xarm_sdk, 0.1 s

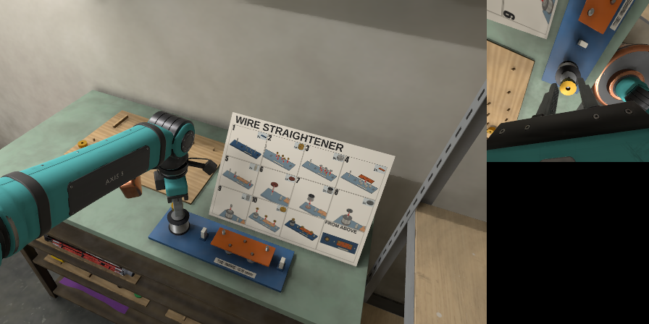R 517 -219 107, 0 0 -100, -96 -28 0, 37. Camera -41 -347 763, 74 -4 -67, 1 -100 7
arm.set_servo_cartesian([517.4, -218.5, 106.7, -179.8, -0.1, -73.9])
arm.set_gripper_position(289)

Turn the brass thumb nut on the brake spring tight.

arm.set_servo_cartesian([517.5, -218.7, 106.7, -180.2, 0.0, -68.0])
arm.set_gripper_position(158)
